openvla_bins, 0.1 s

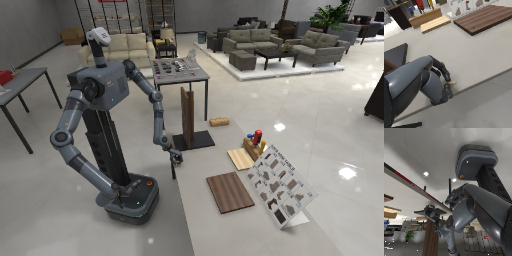R -316 328 1167, 69 -47 55, -24 57 79, 45, tips 17 16 123, 26 78 124, 6 77 124, -15 78 121. L -115 275 1495, -1 97 24, -97 5 -25, 0, tips 17 -36 107, 25 -54 109, 6 -44 67, -13 -41 60. Base. Camera 1799, -1 -83 -56

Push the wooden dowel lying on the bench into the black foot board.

128 128 128 128 128 128 121 128 128 128 128 128 128 128 128 128 128 128 128 131 125 128 128 128 128 2 128 128 128 128 128 128 128 128 128 128 128 128 128 128 128
